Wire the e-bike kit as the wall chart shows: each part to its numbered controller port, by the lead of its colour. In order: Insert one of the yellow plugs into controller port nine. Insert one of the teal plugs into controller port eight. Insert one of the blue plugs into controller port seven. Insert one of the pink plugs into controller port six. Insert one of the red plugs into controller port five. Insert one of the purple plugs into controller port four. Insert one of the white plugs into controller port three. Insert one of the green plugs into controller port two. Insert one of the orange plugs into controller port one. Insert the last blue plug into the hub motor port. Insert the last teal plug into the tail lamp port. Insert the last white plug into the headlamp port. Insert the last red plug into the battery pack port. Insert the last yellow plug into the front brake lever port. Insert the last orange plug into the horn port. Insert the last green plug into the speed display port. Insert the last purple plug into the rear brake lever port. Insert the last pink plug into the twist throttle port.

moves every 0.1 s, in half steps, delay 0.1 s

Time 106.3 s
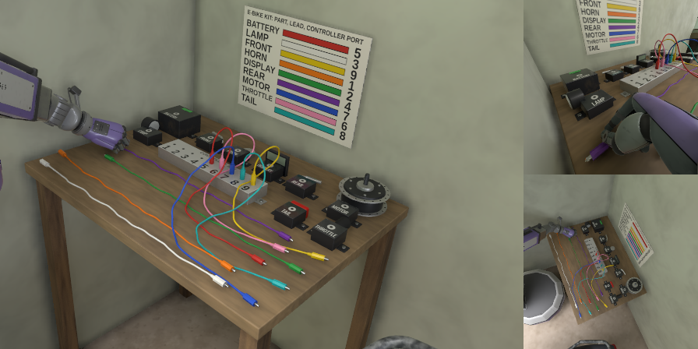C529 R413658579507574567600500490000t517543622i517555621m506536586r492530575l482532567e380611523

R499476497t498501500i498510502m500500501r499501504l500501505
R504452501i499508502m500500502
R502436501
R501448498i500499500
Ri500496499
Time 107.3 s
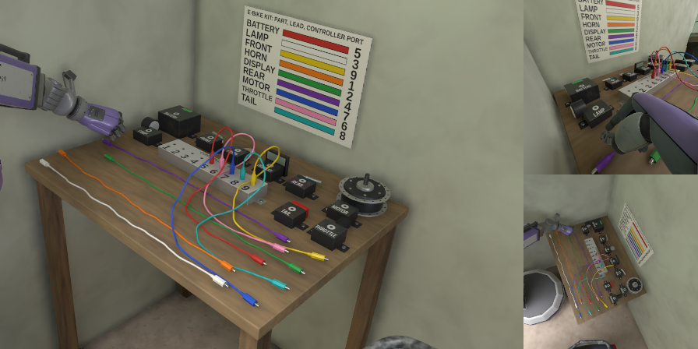C529 R412647577506574567600500490000t517542623i516561622m506537587r491531579l482532570e379601521

R508494494498504506500t498493499i500499500
R523484480493514517500t498489499i500502500
R534478473488524530500t498489500i499504501
R529480476483532539500t499493500
R519486485480534544500
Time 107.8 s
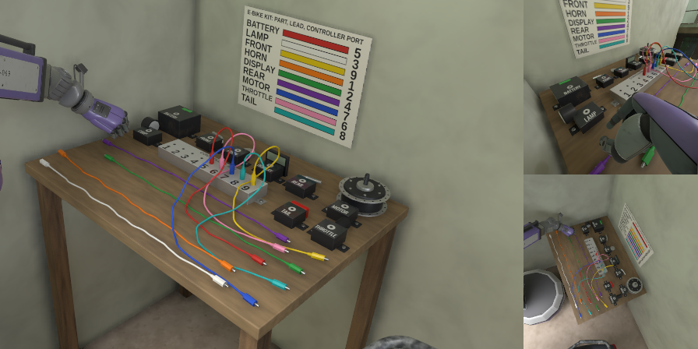C529 R416644574503579562597513478003t515532622i515565622m506536587r491531579l482532570e383595522

R514486490478536548500
R513484492478536548500
R509482492480536548500
R506484496478538548500
R498486499478538548500
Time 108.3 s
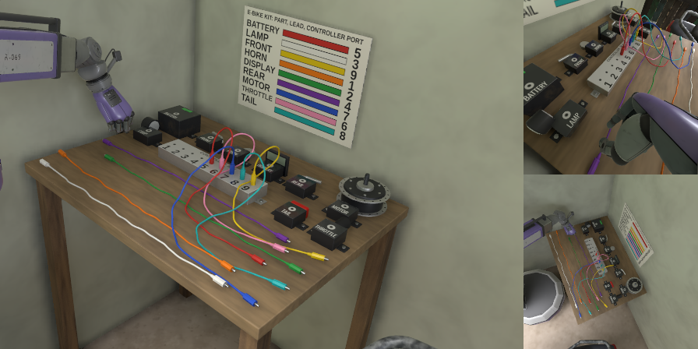C529 R418641571487586549573542446005t515530622i515566623m506536587r491531579l482532570e395582534

R492490504478536548500
R489494507478536548500
R489500509478536548500
R488502511478536548500
R491506510480538548500
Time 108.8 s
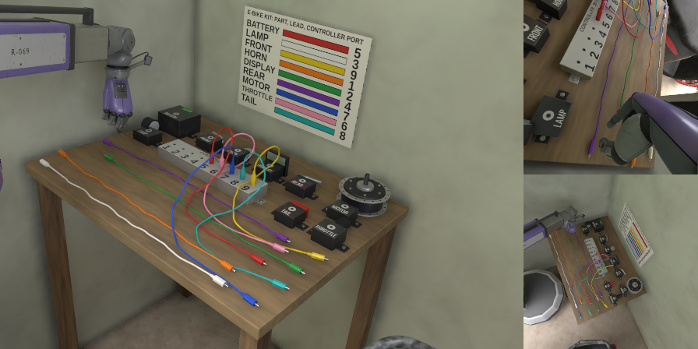C529 R415640572466585541531551420005t515530622i515566623m506536587r491531579l482532570e411578548

R491508510480538548500
R489508509478538548500
R489510509478536548500
R489512507478536548500
R492514506480536548500
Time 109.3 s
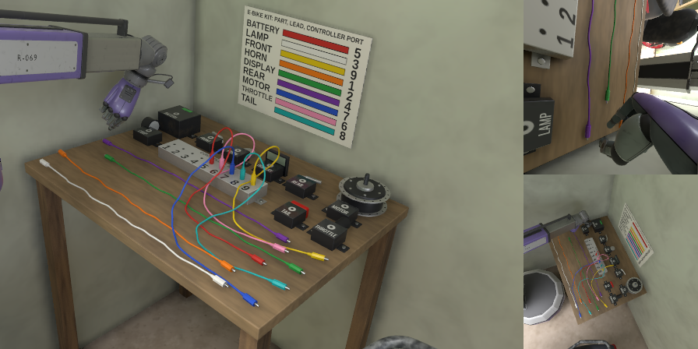C529 R411641575446574541484539409005t515530622i515566623m506536587r491531579l482532570e428585557

R492514506480538548500
R490516505480538548500
R490518505480534544500
R486524510485528535500
R484524510490520524500
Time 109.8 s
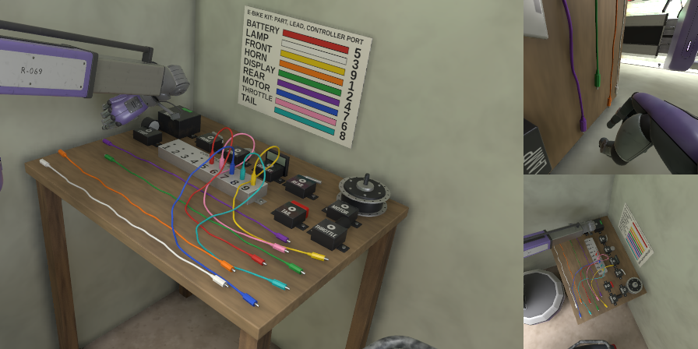C529 R408645578434558548446509416005t515530622i515566623m506536587r491531579l482532570e441601557

R490514505496510513500
hold
hold
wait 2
R499500497
hold
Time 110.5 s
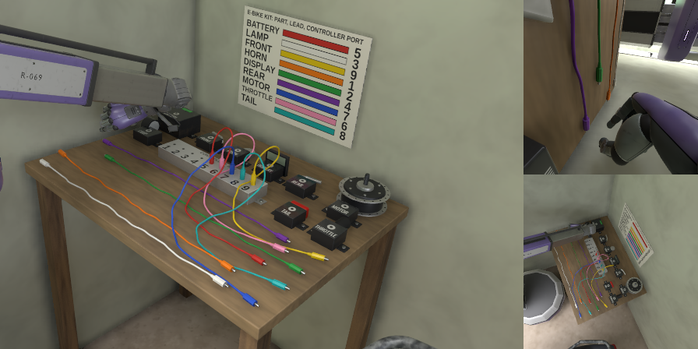C529 R406647579433554551440502420005t515530622i515566623m506536587r491531579l482532570e443608556

R499498497
hold
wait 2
R499520497491500489500
R499542497484500478500
R498548499487500481500
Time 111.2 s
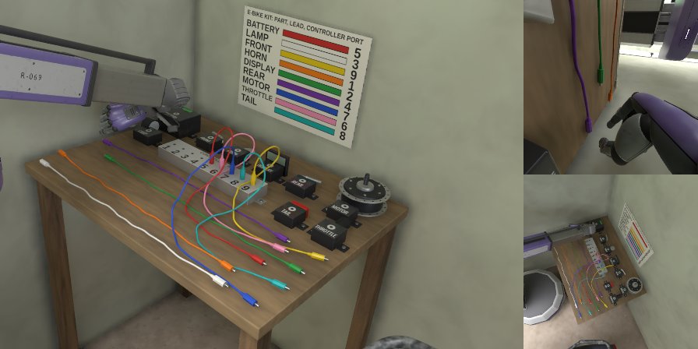C529 R406650579436559549441502420005t515530622i515566623m506536587r491531579l482532570e442608557

R501538498
R501526498
R501514498
R501506498
hold
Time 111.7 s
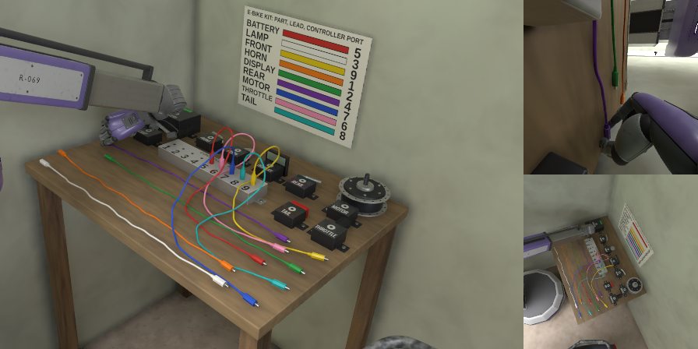C529 R406658579439564547441502420005t514530622i515566623m506536587r491531579l482532570e440613559

hold
R499500497t501504500i500496499
Rt501505500i501495499
R501498498t501506500i500497500
Rt501505500i500499500
R501500498t501504500
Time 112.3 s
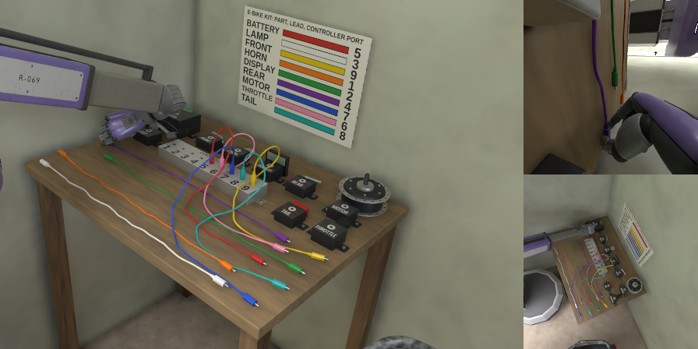C529 R406658579439564546441502420000t514535622i516563622m506536587r491531579l482532570e440613559

Rt501505500i500498500
Rt501505500i501496499
Rt501503499i501495499
Rt502505498m500500499r500500499
R501498498t503513494i502488497m500498496r501499496l501500497
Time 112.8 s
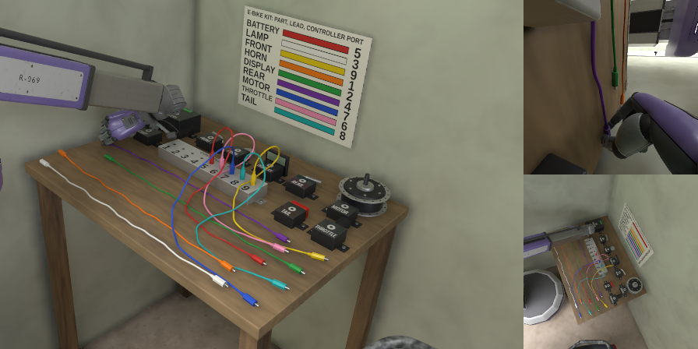C529 R406658579439564547441502420000t514537623i516563622m506537587r491531579l482532570e440613559

Rt503520491i503481494m500498496l502499496
Ri503480494m500498496r500499496
Rt502512495i502487497m500498496r500499496l502499496
Rt501507497i501492498m500498496r500499496l501499496
Rm500498496r500499496l501499496
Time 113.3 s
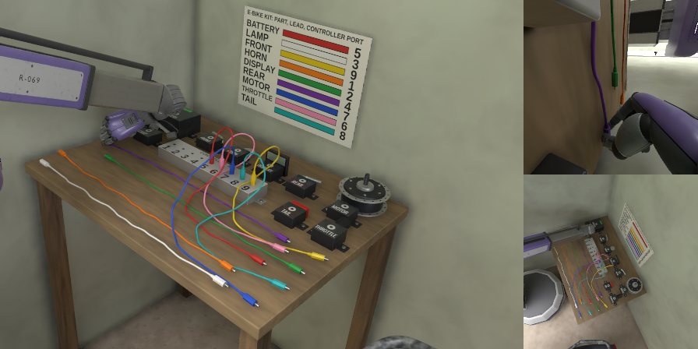C529 R406658579439564546441502420000t514539622i516561622m506535583r492530574l483531565e440613559

Rm501499496r500499496l501499496
R501494498t502509497m501499496r500499496
R501480498503500499500m500499496r500499496l500500498
R503460497506498496500m500499496r500499496l500501499
R507436492507496483500t501509497m500499496r500499496l500501499
R514420490509494471500m500499496r500500496l500501499
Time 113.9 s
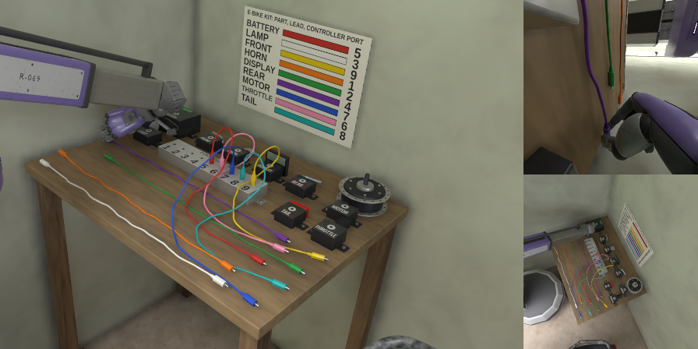C529 R406655579440565547441504419000t515538622i516561622m507533577r492528568l484530559e440609558

R521412486510490457500m500499496l500501499
R529416482508486448500t501510496m500500496
R536420478508488444500i501491498r500501497
R544424474506490441500t502512496i502489498m500500498
R552430470504490440500t502513495i502487496l501500500
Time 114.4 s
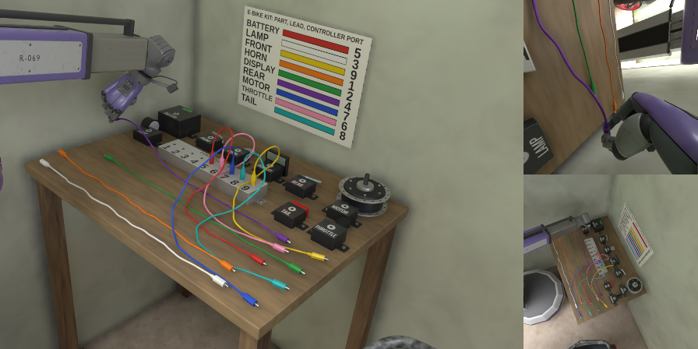C529 R413635576462579548455530416000t514538622i516562622m507533571r492528565l483531557e431581553

R560436469503490438500t502515494i502485496m500500499
R568444465501492439500t502517493i502484495
R575452461499492439500t503519491i503482494
R581462459494494439500
R585472458490494438500t503519492
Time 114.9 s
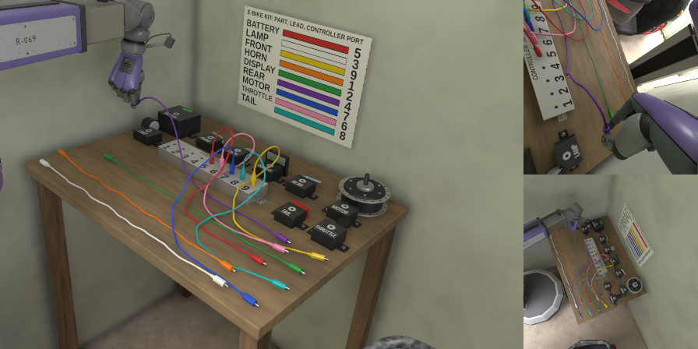C529 R433620567506587549486549414000t514539622i516561622m507533570r492529564l483531556e420561543

R587486457486492439500t503518492
R589500457481492441500
R589518457474490443500
R584534460471488447500
R574554465466484449500
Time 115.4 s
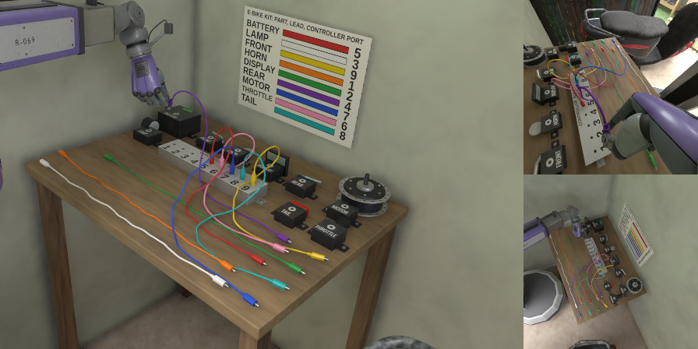C529 R454618557541582540513538408000t514539621i516561622m507533570r492529564l483531556e417566539

R560570471464482455500
R542578482466484468500
R525578487473488479500
R515566492482494490500
R506550496490498499500
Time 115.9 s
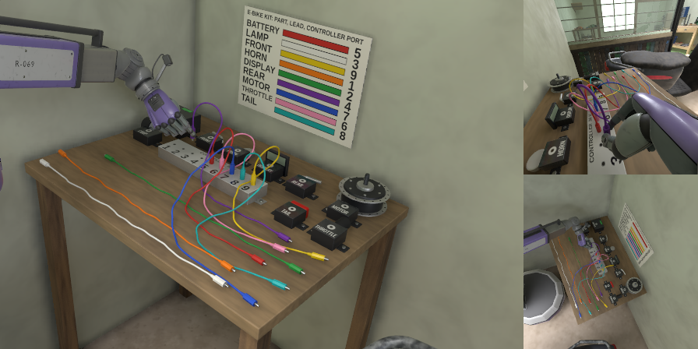C529 R468634551562574526533505406000t514539621i516561622m507533570r492529564l483531556e416591541

R503526497
R501510498t502512495i502488497
R501500498500502500500t501507497i501493498
hold
hold
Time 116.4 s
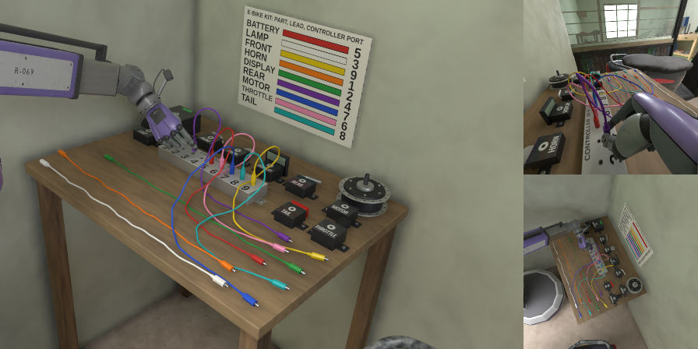C529 R469641550562575523534500406000t514539621i516561622m507533570r492529564l483531556e417598542

hold
hold
R512504502501500504500t502510497i502491498
R525508508501500509500t502513495i502488497
R529510509
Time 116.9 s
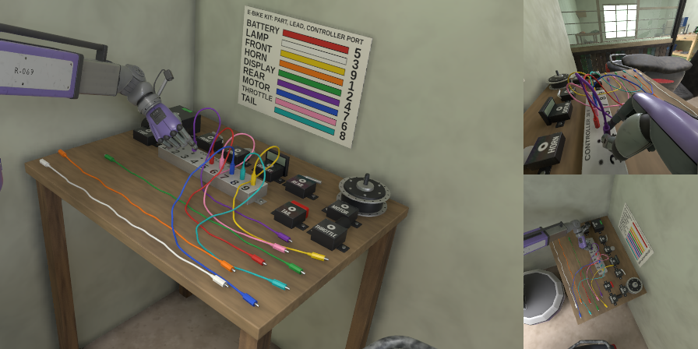C529 R470641550562575522534500406000t514538621i516561622m507533570r492529564l483531556e418598542

R523510507i501487497
R511510504
R504508501
R501506498
R501506498
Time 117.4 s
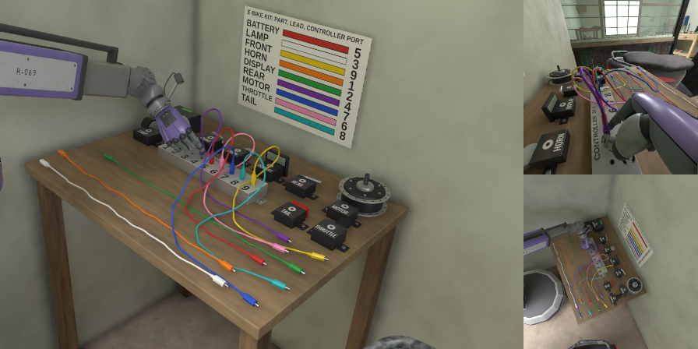C529 R474644553560577523533502406000t514538622i516560622m507533570r492529564l483531556e423599545

R499506497
R499506497
R501506498t503515494i502488496
R501508498t503518492i502485495
Rt503521491i503481494
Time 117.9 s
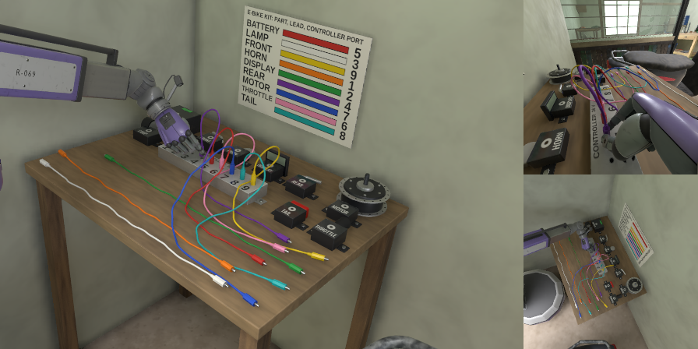C529 R474646553560577523534502406000t514538622i516560622m507533570r492529564l483531556e423601545

Rt504523489i504478492
R503504499t504525488i505475491
Rt504528486i505473489
hold
hold
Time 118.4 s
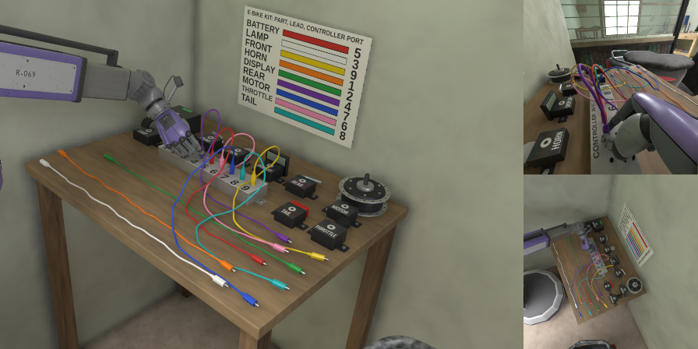C529 R474646552560577523534502406000t515538622i516560622m507533570r492529564l483531556e423601545

hold
hold
hold
R501504498
R501508496504500501500
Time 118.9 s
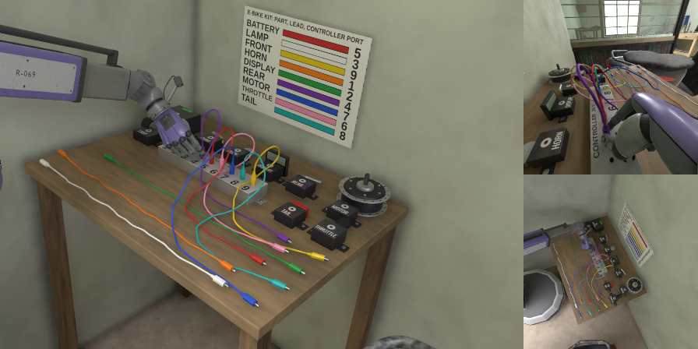C529 R474646552560577523534502406000t515538622i516559622m507533570r492529564l483531556e423601545

R501510496507500504500
R503512497
hold
R503512499
R503512499
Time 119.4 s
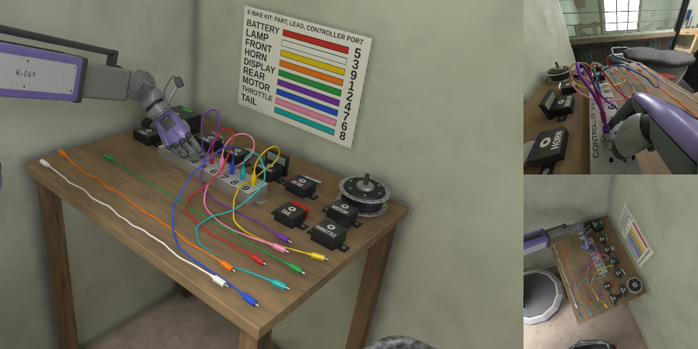C529 R474647552559577525533505406000t515538622i517559622m507533570r492529564l483531556e423601543

R503514499
hold
hold
hold
R503498499t502523489i503478492
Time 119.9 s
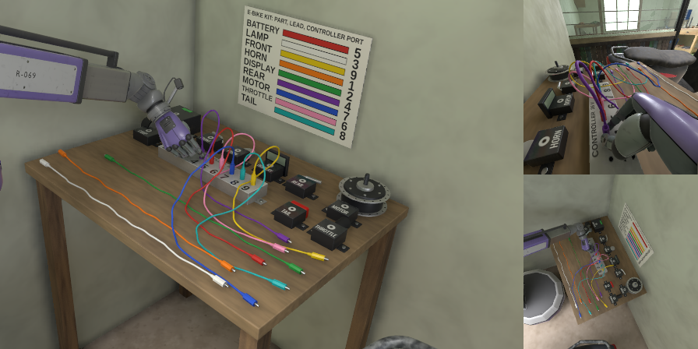C529 R474648552559577525533505406000t515538622i517559622m507533570r492529564l483531556e423602543

R503496497t501509497i501492498r500500499
Rt500499500i499500500r500500501
Ri497501500r499500500
Rt501500500i499501500r500500499
Rt501500499i499501500r500500499
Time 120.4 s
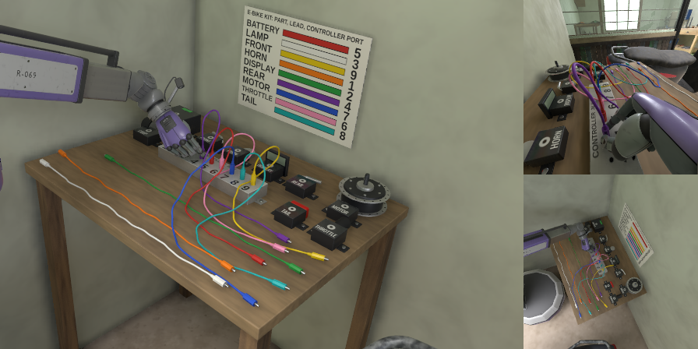C529 R474647552558577525533505406000t514536622i518561622m507533570r492529565l483531557e423601543

Rt501498499i498502500
Rt501493500i498506501m500500504r500500503l500500502
Rt501492500m500502510r499500503l499500508
Rt500495500i499503500m500502508r499501509l499500506
Rm500501504l499501509
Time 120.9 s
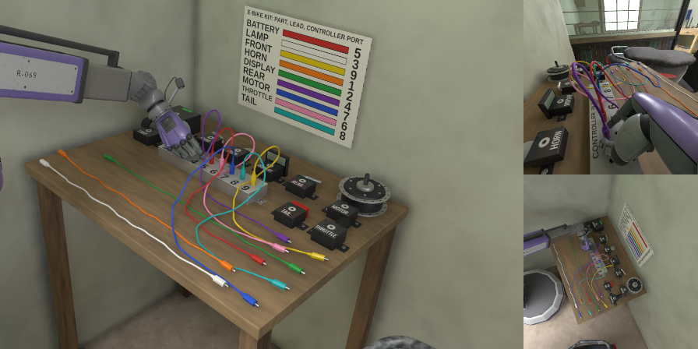C529 R474648552558577525533505406006t515529622i515566623m507533577r492529568l482531561e423601543

Rt500501500m500501506r499502506l500501506
Rr500502505l500501506
Rm499501506r500501503l500501502
Rm499501503l500501502
Rm500501503l500501502
Rm500501502
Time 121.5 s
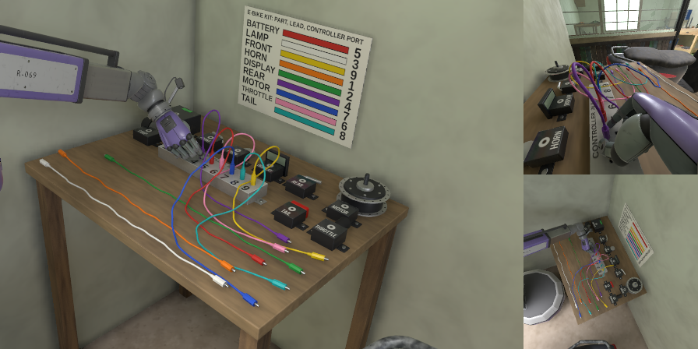C529 R474648552558577525533505406007t515529622i515566622m506536586r492531578l482532570e423601543

R497496497t500501500i500502500
R486492491i500499500
R476480488i500499500
R469460486i500499500
R459444485501500503500i500499500
R439434487503504511500t500505499i500498500m500500499l501500500
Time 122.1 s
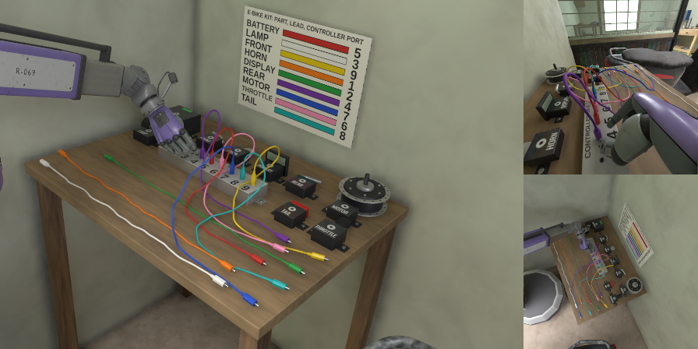C529 R469642550558577525533505406006t515530622i515566622m506536587r492531578l482532570e420598541

R424440488503510522500t499500500i500503500m500501500l501500501
R416456492507516538500t500499500i500501500m500501500
R416474492509520549500t501505499i501495499m500500499l501500500
R416484492509520556500t501516495i502484497m500498496r500499496l501499497
R418490493509520556500t503525490i504475493m500498496l501499496
